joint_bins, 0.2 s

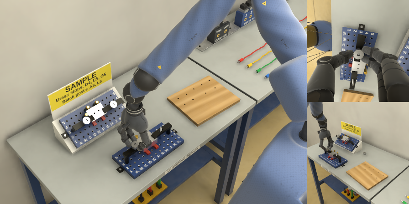R joints 142 -11 -132 112 -24 31 -159, 574 199 959, 0 1 -100, 98 19 0, 22, tips 0 -23 176, 15 22 178, -15 21 178. Torso joints 598. Base. Camera -259 766 2155, 57 -44 -70, -61 -79 1

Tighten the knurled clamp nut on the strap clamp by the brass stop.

121 133 135 127 114 127 185 10 128 132 126 128 124 127 128 124 127 128 128 128 128
